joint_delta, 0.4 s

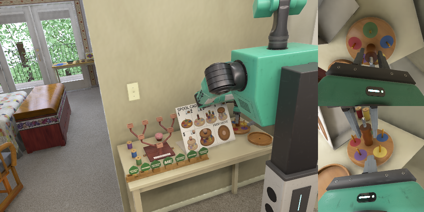R joints 9 46 -41 92 -81 30 -71, 527 -215 40, 42 73 -54, 87 -49 2, 0. L joints 56 -7 -84 58 -124 80 115, 564 -144 69, 1 0 -100, 75 -66 1, 41. Torso joints 787. Base. Camera -795 675 849, 91 -17 -38, -21 -97 -9

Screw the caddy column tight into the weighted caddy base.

R505497488490485501512500 L489499521500481510656500 T499 B500500500
